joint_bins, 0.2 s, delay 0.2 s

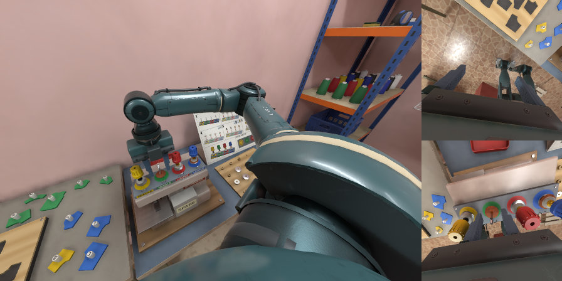R joints 91 52 -85 116 94 -95 85, 401 -199 997, 0 1 -100, -35 -94 0, 41. L joints -6 114 26 123 120 -91 40, 323 329 1112, 0 0 -100, 0 -100 0, 110. Torso joints 397. Base. Head -51 37. Camera 84 -67 1339, 50 -62 -60, -78 -63 0

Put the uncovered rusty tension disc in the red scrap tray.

125 128 127 128 125 131 128 95 128 128 128 128 128 128 128 255 128 128 128 128 128 128
